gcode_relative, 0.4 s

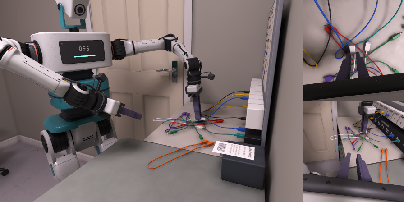R 425 56 928, 0 87 -50, 100 0 0, 19. L 486 396 842, 12 6 -99, 39 -92 -1, 16. Base. Camera 1013 -391 1193, -71 64 -27, 68 73 -4

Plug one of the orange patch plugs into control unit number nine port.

T2 G91 G1 X-5.5 Y1.4 Z5.3 A1.1 B-2.1 C8.3 S0.0
